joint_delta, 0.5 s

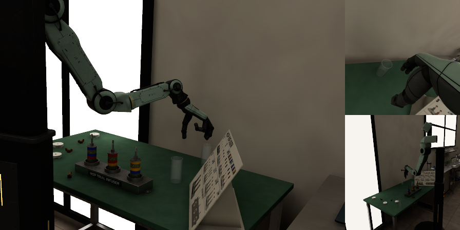R joints 41 26 77 -15 -69 26, 564 -464 178, 1 0 -100, 42 -91 1, 87, tips 19 3 149, 31 109 150, 8 108 150, -14 48 79. Torso joints 821. Base. Camera -1082 -817 660, 94 27 -23, 29 -96 5

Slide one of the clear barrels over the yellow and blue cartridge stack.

R502497507501496497500t500500500i500499500m500499500r500500500 B557500500
